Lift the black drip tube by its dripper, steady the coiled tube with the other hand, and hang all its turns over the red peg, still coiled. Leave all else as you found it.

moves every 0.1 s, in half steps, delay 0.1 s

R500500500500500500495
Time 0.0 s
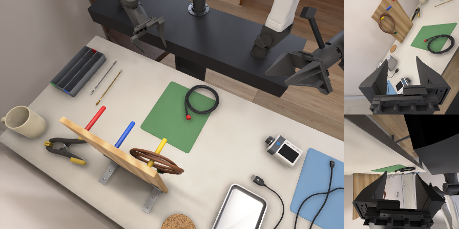C564 R482644387550549429584493554075 L558613327422533447473559576075

R507500481502502503500
R517502450506506506493
R530500412510512508500
R544496379512516511494
R551494364515520512500
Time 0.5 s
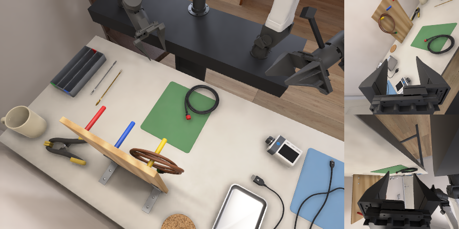C564 R484645380548553430584493553057 L558613327422533447473559576075

R551502362519522514493
R546514368523524516500
R540524374527524518494
R538530378529524519500
R537536383531524520500
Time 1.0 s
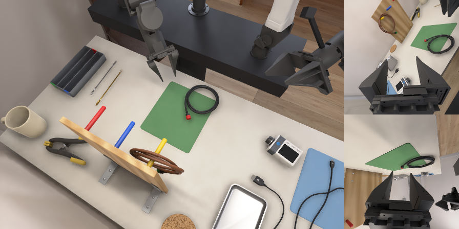C564 R495641351539558428590495544044 L558613327422533447473559576075

R534544397532524522500
R526560417533524521500
R514572449533522521500
R502576477532518519497
R493570500528514517500
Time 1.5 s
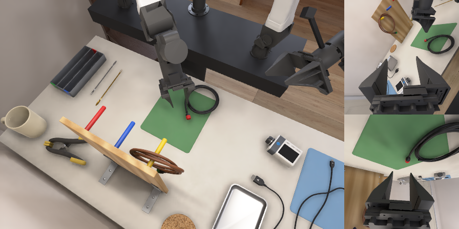C564 R503643327527567430594497533044 L558613327422533447473559576075

R491556511
R495538511
hold
hold
hold
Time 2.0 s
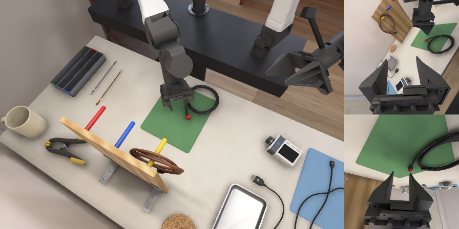C564 R502649327520574436596499529041 L558613327422533447473559576075

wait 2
R517512500497496502500
R529510497488488503500
R544512490482482502500
R551518480478476503497
R548530468482480502500
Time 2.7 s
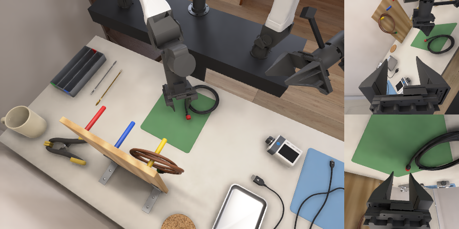C564 R505649327522572434595501532039 L558613327422533447473559576075

R543546457
R533560456
R526558460
hold
R515520483496496501497
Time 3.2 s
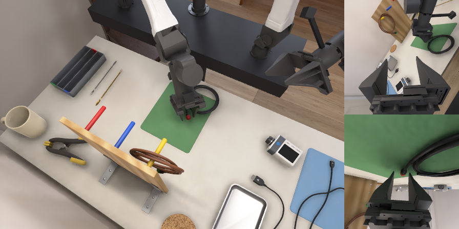C564 R510656321525569432593504537038 L558613327422533447473559576075

R513512487
R509516492497496499473
hold
hold
R508516494
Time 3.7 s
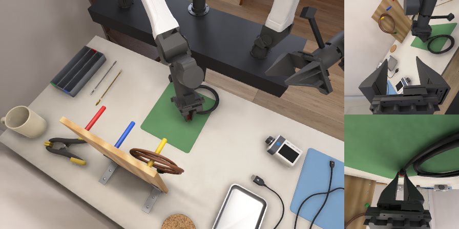C564 R511656320525567431593504538014 L558613327422533447473559576075

R507510496498496501500
R504482495496494505500
R497448492490492509500 L496500501499500498497
R487406492484488516500 L473502506492496491500
R476364492476486521500 L445504511483492482495
R462330490467482527500 L410506517475488473500
R449314486458480531500 L393502509467484469496
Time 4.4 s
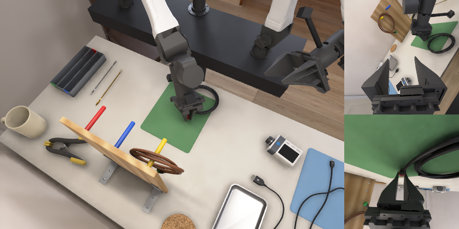C564 R510655320525568431591508540014 L557613328422534447475560576067

R437328489456478535500 L393504495467476469500
R430360492457478541500 L397500480467468472495
R427386489459478542500 L402492469466458475500
R423396482458480545500 L405484463464450479495
R423390479455480545500 L409484455464440479500
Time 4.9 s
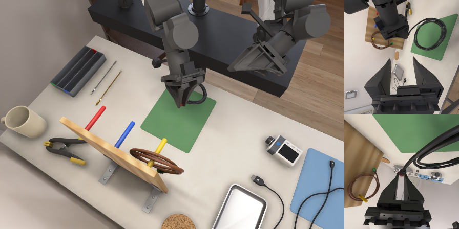C564 R503627319524555420583531547014 L531616339426538444497581558058

R424374481451478542500 L414488447461432478496
R426362480447478540500 L417490440454428475500
R429356480446476539500 L418486439448428473495
R432356481446476539500 L414464444439434478500
R437362482449474539500 L403428449434442489500
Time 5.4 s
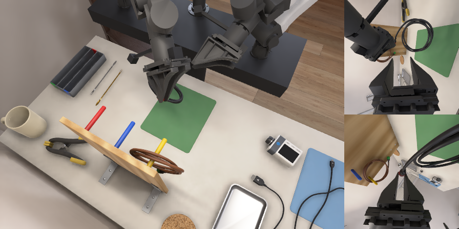C564 R488612317521543412564561546014 L504623344441542431517590541044

R441368487451474538500 L391416456435452493500
R444372489454474538500 L386426463440460490500
R451382492456474535500 L392442464448466487500
R458392492461478531500 L404456466455470487497
R472410495466480525500 L427464470466478489497
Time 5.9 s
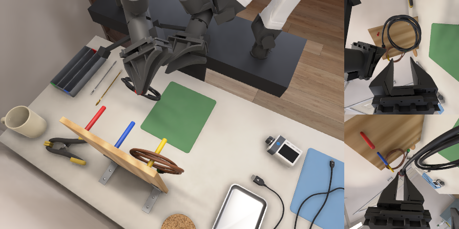C564 R477594315525527407545582536014 L483619340463524410526595515044

R484430498475484520500 L451470477474482493500
R494448502 L473472485
L486474490488492501500
R497466507 L492480496
hold
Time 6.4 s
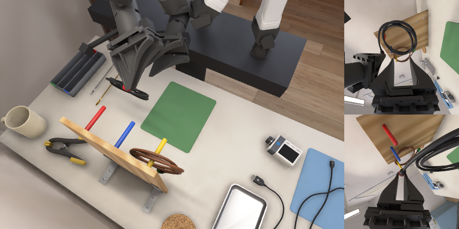C564 R473586313529520406533590529014 L474617337472513405531595504041

hold
hold
hold
L482510491499498503500
L471532481
L462554468501498502500
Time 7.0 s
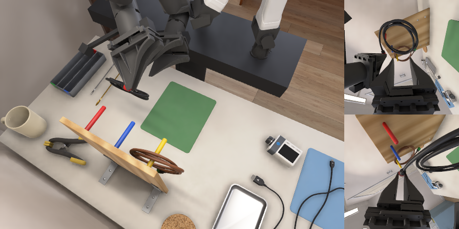C564 R474586313530520407531590529014 L474616336473512405531595503041

L459564460503500501496
L461550446
L461528442503502508497
L461508446499504510500
L464498454
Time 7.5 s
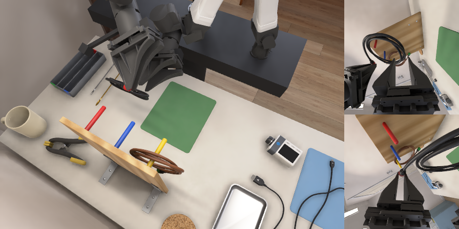C564 R474586313530520407531590529014 L470629329476514404535594505034

L471494471
hold
hold
L486494497499504503474
hold
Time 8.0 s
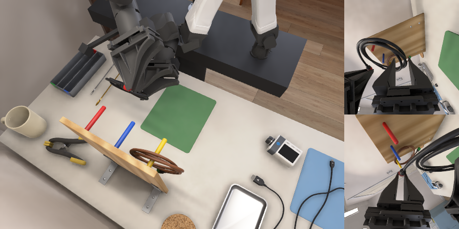C564 R474586313530520407531590529014 L467629323475513404532595505034

hold
hold
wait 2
R490452485482500502500 L480476467492500506500
R487436463476500507500 L473458439482500510500
R482424437468500510500 L462444408476500514500
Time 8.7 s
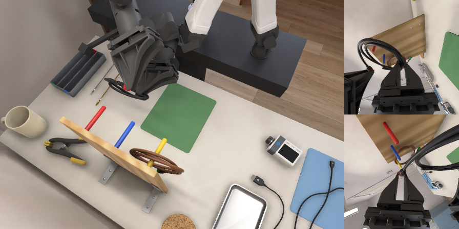C564 R473585313530519407531591529014 L466629323474513404532595504010

R476424415463498510500 L456438392472502516500
R470452405466498511500 L449444392474504515500
R465486405475498512500 L444458403476506511500
R466512414481498511500 L444482420480508506500
R472526427 L450502437484508506500
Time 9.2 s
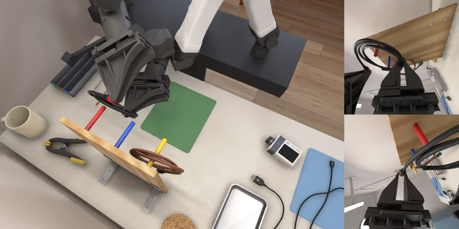C564 R468576300529505404526596513014 L460621303476499403525597493010

R481536447 L464514457
R491542465492496503513 L478518474
R498532479 L487510487
hold
R502510492494498502500
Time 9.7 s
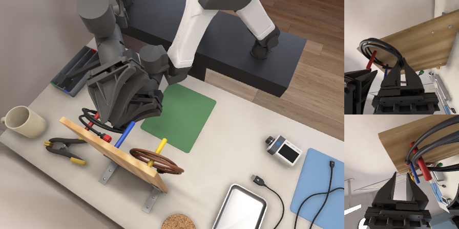C564 R465582293529502404524596510027 L455625297474495404525596489010

R498512497
R492504520
R485492549
R473484581
R462454608
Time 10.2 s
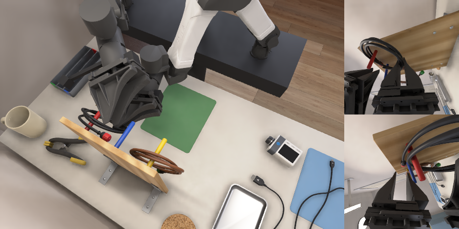C564 R465585295529504404524596511027 L455625297474495404524596488010

R451420620
R445408619
R448420610
R456444595
R471470568
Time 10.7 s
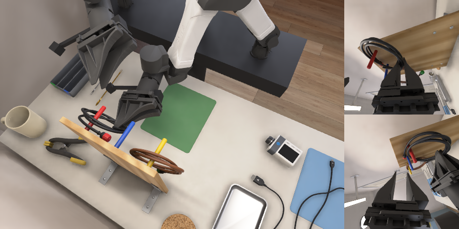C564 R457578315528503404524597510027 L455625297474495404524596488010

hold
hold
hold
L494498494497502502533
hold
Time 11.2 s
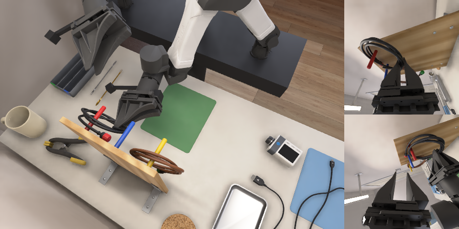C564 R454577321529503404524597510027 L455625297473495404524596488010

hold
hold
L497502499
L508500523
L521498553
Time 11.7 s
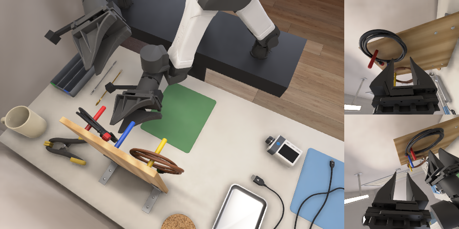C564 R454577321529503404524597510027 L455624297473494404523597487043

L538506588503500498500
L551508615509500496500
L553496618513498501500
L551486601512496507500
L542490563510492508500
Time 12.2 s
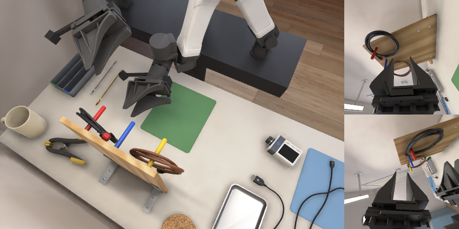C564 R454577321529503404524597510027 L460630312470500405529595491043

hold
hold
hold
hold
hold
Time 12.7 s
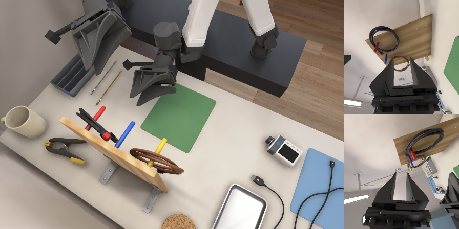C564 R454577321529503404524597510027 L464629320472503404526596495043

hold
hold
hold
hold
hold
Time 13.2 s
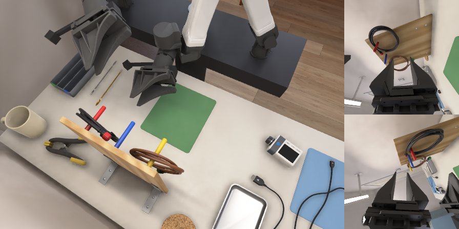C564 R454577321529503404524597510027 L464629320472503404526596495043

hold
hold
hold
hold
hold
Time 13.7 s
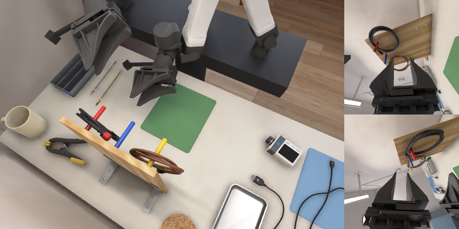C564 R454577321529503404524597510027 L464629320472503404526596495043

hold
hold
hold
hold
hold
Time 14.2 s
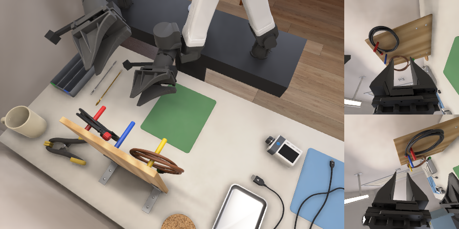C564 R454577321529503404524597510027 L464629320472503404526596495043

hold
hold
hold
hold
hold
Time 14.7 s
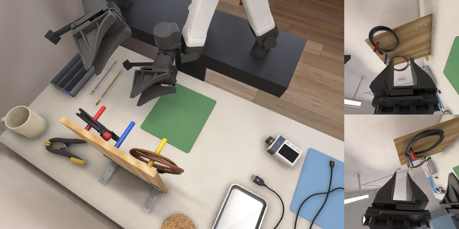C564 R454577321529503404524597510027 L464629320472503404526596495043

done
